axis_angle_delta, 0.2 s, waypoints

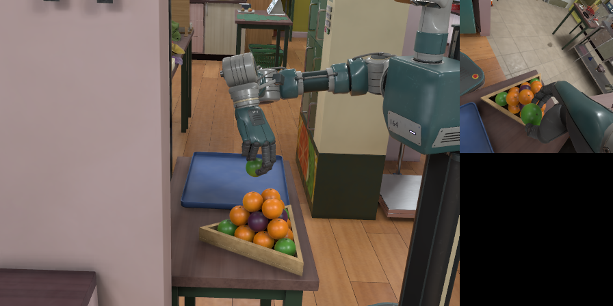R 519 17 945, 3 -21 -98, -17 96 -21, 38, tips 15 20 124, 24 73 125, 7 72 125, -10 43 56, -22 41 51. Camera 973 1044 1419, -33 -87 -37, -94 34 3

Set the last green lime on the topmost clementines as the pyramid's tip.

position: -0.3 4.6 0.7; rotation: 0.84 -0.54 0.03 0.2; gripper: 2.3; thumb: 0.1 1.1 -0.2; index: -0.1 -0.5 -0.1; middle: 0.0 -0.5 -0.1; ring: 0.0 -0.1 0.0; little: 0.1 0.0 0.1
